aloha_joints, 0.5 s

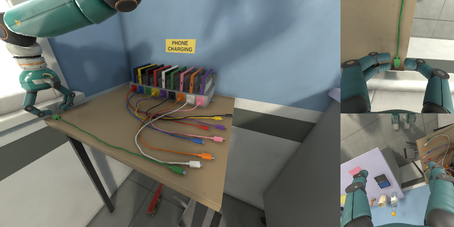R joints 117 52 -54 97 120 -115 -8, 360 -92 447, 0 0 -100, 0 100 0, 126, tips 0 -75 146, 12 74 147, -12 74 147. L joints 88 36 128 113 -76 -73 -113, 148 607 36, -2 6 -100, -94 -35 0, 25, tips 0 22 130, 12 -20 131, -12 -20 131. Torso joints 477. Base. Head 46 31. Camera 170 65 254, 60 62 -52, 72 -70 0
[1.538, 0.621, 2.231, 1.970, -1.325, -1.266, -1.980, 0.20, 0.000, 0.022, 0.130, 0.012, -0.020, 0.131, -0.012, -0.020, 0.131, 2.046, 0.908, -0.938, 1.692, 2.098, -2.010, -0.135, 1.00, 0.000, -0.075, 0.146, 0.012, 0.074, 0.147, -0.012, 0.074, 0.147, 0.477, 0.000, 0.000, 0.000, 0.802, 0.542]

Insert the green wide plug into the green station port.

[1.510, 0.638, 2.250, 1.939, -1.312, -1.261, -1.972, 0.20, 0.000, 0.022, 0.130, 0.012, -0.020, 0.131, -0.012, -0.020, 0.131, 2.046, 0.908, -0.938, 1.692, 2.098, -2.011, -0.134, 1.00, 0.000, -0.075, 0.146, 0.012, 0.074, 0.147, -0.012, 0.074, 0.147, 0.477, 0.000, 0.000, 0.000, 0.799, 0.541]
